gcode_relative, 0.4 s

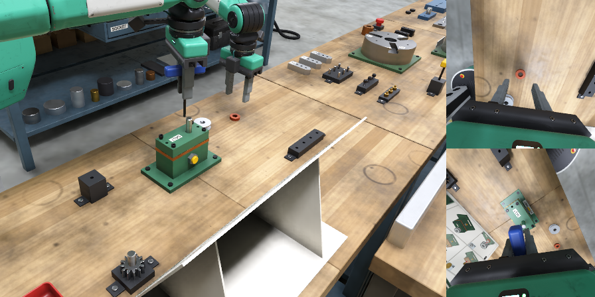R 602 149 205, 0 0 -100, -79 61 0, 17. L 604 419 82, 0 0 -100, 97 -24 0, 50. Camera 985 -468 580, -34 74 -58, 88 46 7

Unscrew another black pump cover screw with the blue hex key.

T1 G91 G1 X10.3 Y13.8 Z-1.3 A-0.3 B0.3 C-44.2 S0.0
